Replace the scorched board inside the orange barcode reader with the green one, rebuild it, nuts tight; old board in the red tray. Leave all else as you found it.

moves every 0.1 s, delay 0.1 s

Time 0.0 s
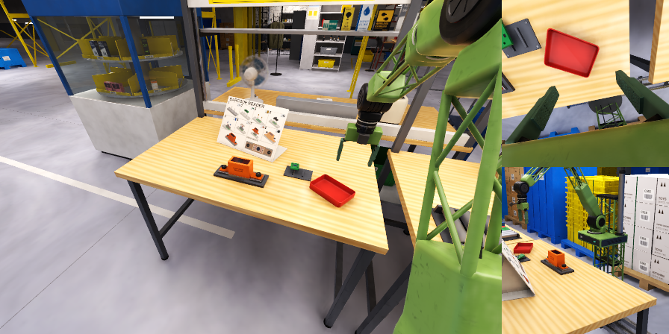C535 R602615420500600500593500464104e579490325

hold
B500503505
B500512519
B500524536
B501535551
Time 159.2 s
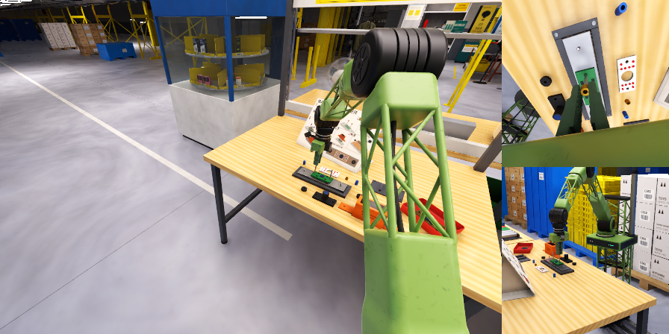C535 R581646457500600500562500578013e570518361

R500519500
R500522500
R500522500
R500519500
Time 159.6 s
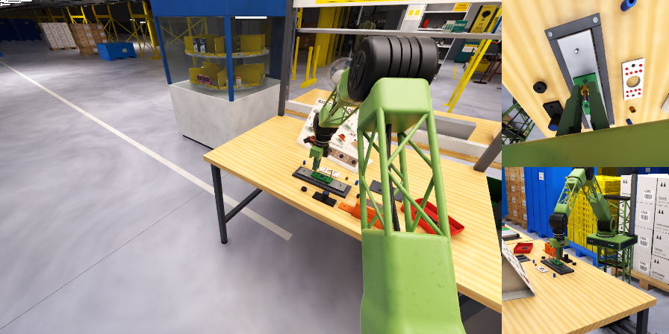C535 R580654457500600500562500578013e571521364

R500513500
R500507500
R500502500
R500501500
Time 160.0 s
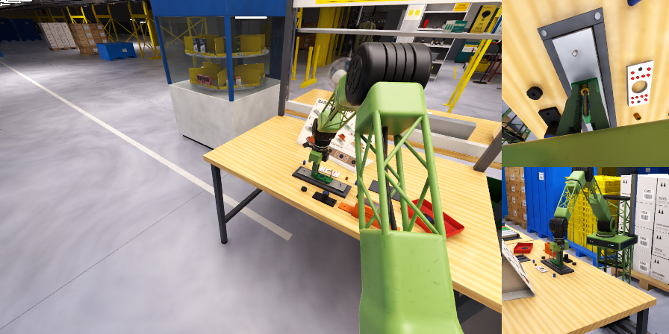C535 R581659457500600500562500578013e571524367

R500501500
hold
hold
R500501500500500500511
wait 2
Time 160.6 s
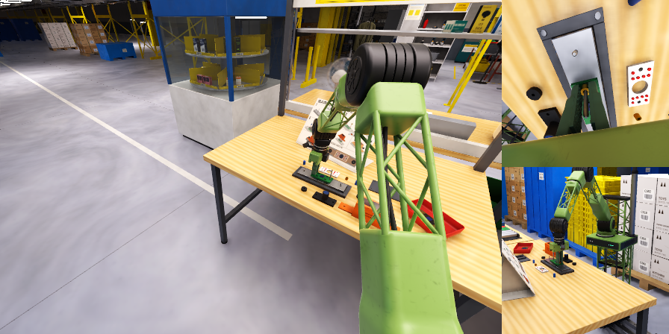C535 R581659457500600500562500578013e571524367

hold
R500497500
R500493500
R500484500
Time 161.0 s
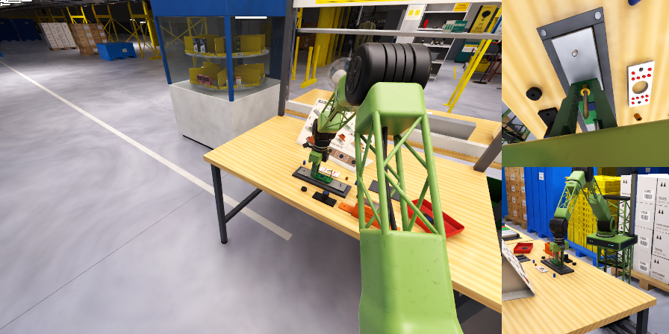C535 R580659457500600500562500578024e571524367

R500475500
R500467500
R500462500
R507464500
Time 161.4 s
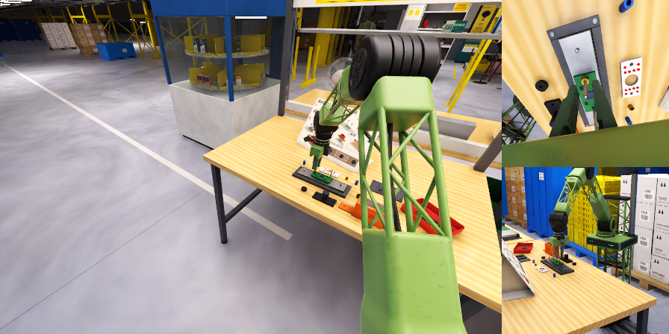C535 R581649457500600500562500578024e570519363

R519473499
R531492499
R537512499
R541526500
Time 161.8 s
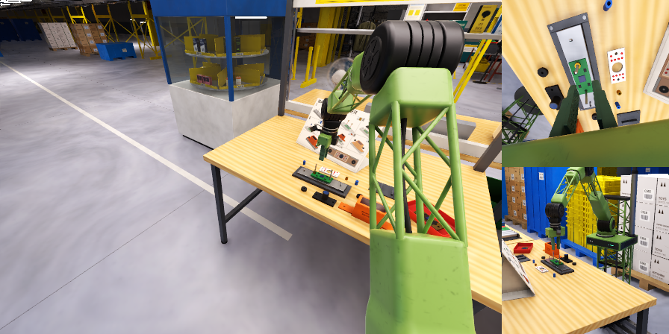C535 R588638457500600500562500578024e574515358

R541529499
R541528498
R541528499
R537526500
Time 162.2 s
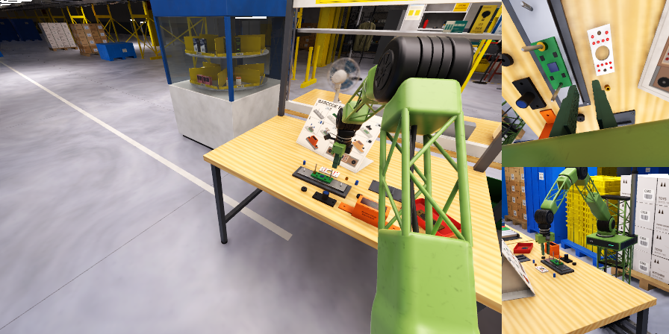C535 R606650456500600500562500578024e585522363

R531522499
R523515499
R514509499
R506505500
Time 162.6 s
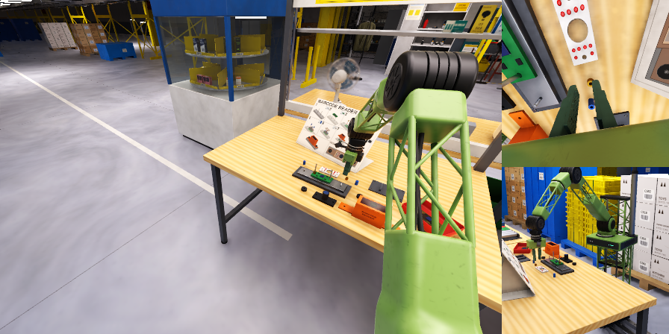C535 R620659456500600500562500578024e594528366

R503502500
R502501500
hold
hold
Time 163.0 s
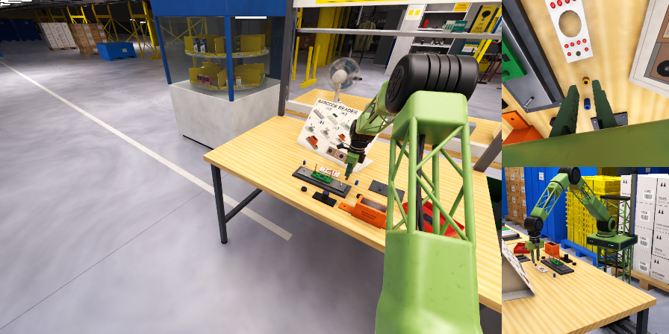C535 R622661456500600500562500578024e595529366

hold
R501503500
R501508500
R501514500
R500517500
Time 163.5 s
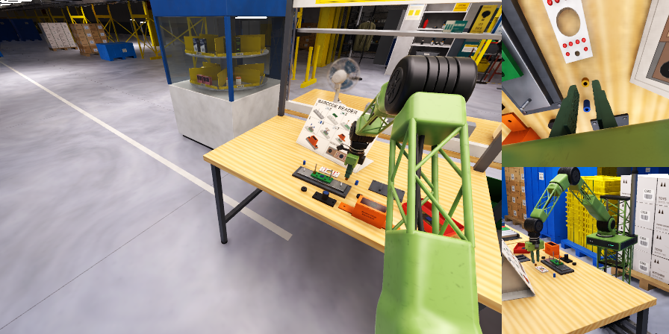C535 R622663456500600500562500578024e596530367

R500514500
R500509500
hold
hold
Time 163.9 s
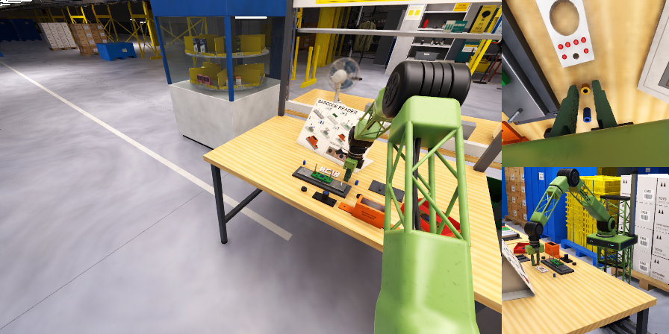C535 R622668456500600500562500578024e596533369

R500500500500500500485
hold
hold
hold
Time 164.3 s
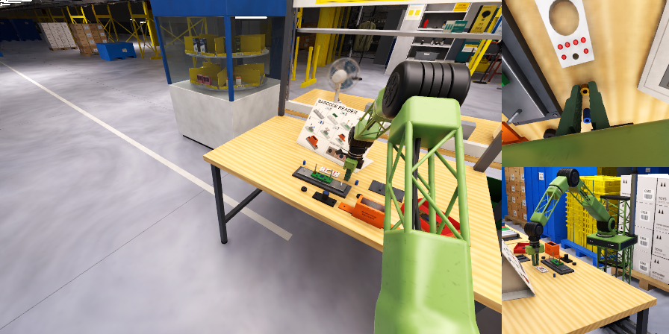C535 R622669456500600500562500578014e597533369

hold
R500499500500500500495
hold
R500496500
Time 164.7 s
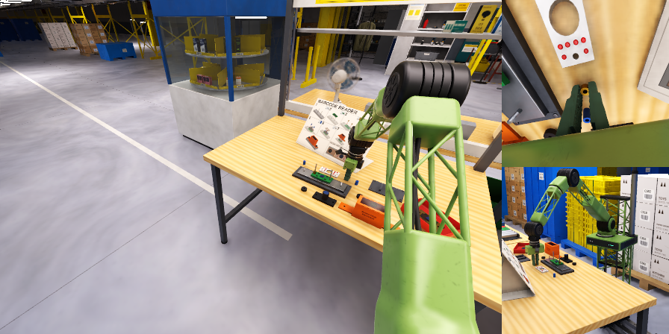C535 R622668456500600500562500578013e596533369

R500491500
R500482500
R499474500
R496468498
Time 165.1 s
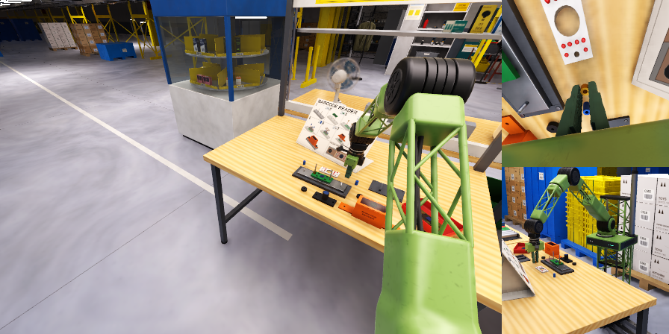C535 R622663456500600500562500578013e596531367

R490465496
R479468491
R468476487
R461483484
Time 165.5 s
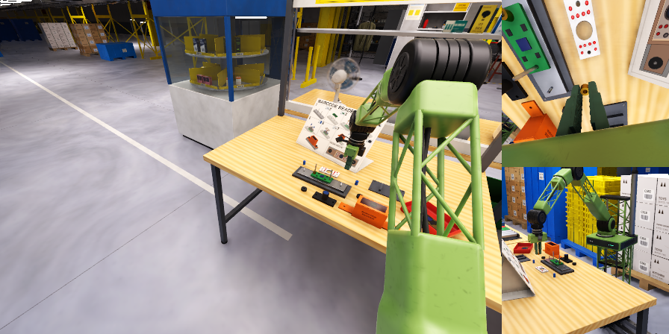C535 R616649453500600500562499578013e592522361

R461487484
R466490486
R474492489
R483495493
